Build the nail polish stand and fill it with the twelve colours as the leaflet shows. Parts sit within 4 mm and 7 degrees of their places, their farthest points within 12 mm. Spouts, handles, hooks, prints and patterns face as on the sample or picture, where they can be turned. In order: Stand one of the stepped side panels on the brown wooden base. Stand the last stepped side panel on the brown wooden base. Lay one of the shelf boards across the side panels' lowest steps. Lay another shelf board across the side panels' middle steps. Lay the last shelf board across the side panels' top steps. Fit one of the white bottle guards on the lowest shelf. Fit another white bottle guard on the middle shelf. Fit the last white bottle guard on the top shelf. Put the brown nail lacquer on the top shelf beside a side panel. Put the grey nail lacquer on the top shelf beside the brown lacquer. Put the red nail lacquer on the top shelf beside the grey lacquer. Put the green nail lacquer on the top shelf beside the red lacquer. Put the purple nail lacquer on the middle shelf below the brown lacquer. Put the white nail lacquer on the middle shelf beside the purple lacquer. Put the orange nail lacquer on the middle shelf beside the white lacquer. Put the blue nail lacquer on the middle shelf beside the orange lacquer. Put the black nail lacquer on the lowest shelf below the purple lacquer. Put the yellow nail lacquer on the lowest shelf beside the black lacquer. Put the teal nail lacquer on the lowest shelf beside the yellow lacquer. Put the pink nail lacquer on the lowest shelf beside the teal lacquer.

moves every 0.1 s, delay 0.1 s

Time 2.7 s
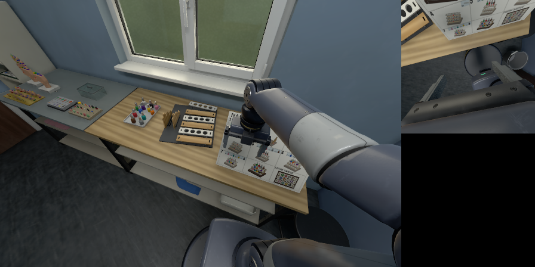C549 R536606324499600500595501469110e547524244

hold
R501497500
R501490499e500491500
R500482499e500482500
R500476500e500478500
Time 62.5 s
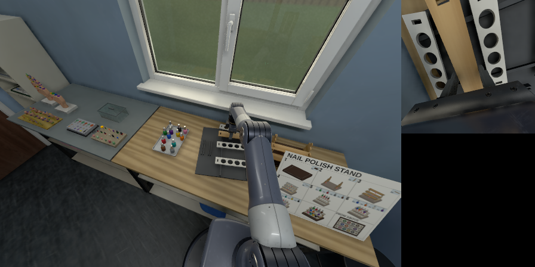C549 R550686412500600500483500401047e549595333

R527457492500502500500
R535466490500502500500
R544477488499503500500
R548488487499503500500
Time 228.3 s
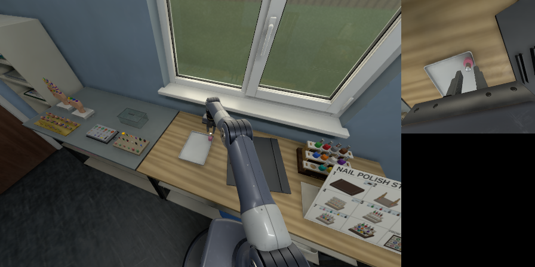C549 R515680411500600501594501466029e531594332

R501517499
R501510499
hold
hold
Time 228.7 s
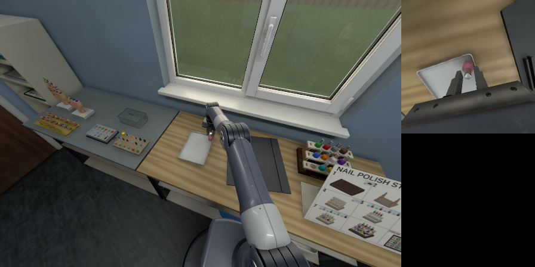C549 R515688411500600501594501466029e531599333

R500498499500500500481
hold
hold
hold
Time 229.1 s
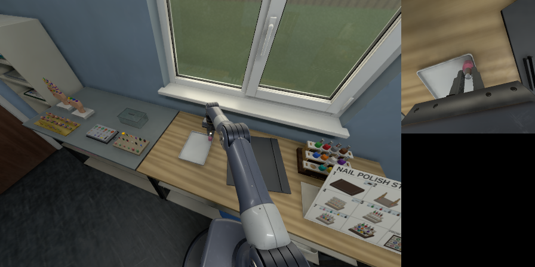C549 R515688411500600501594500466016e531599333

hold
hold
R501497499501500501495
R501488499
R502477498500500500500
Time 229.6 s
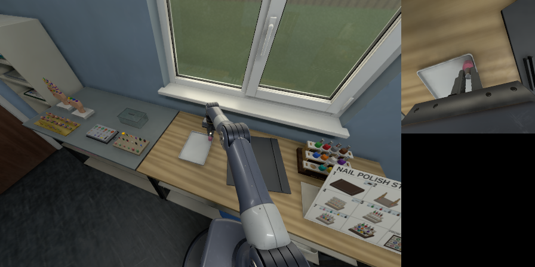C549 R515687411499600501594501466015e531597332

R506469493
R513466487
R523475478
R533486470
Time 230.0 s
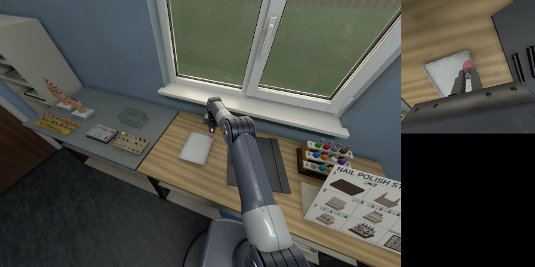C549 R518676409499600501594501466015e533586330

R540495467
R544498469
R546499471
R548499473
